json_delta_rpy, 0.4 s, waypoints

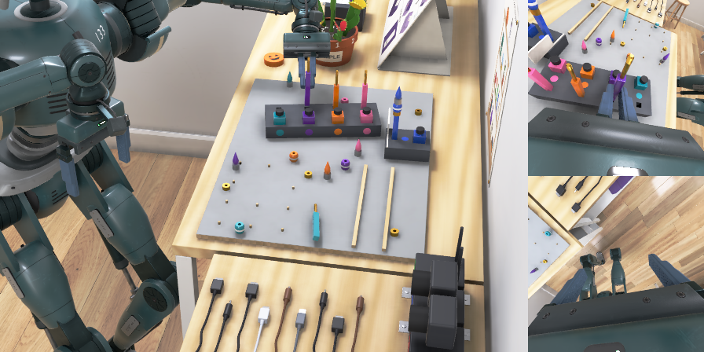R 368 -195 1089, 0 0 -100, 0 -100 0, 110. L 310 515 909, 49 -63 -60, -79 -62 1, 11. Base. Camera 1330 -985 1967, -49 64 -59, 80 60 -1

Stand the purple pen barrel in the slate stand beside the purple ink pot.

{"left": {"position": {"x": 0.0, "y": 1.0, "z": -3.8}, "grip": 0.00}, "base": {"forward": -0.3, "left": 0.1, "turn_left": 0.0}}
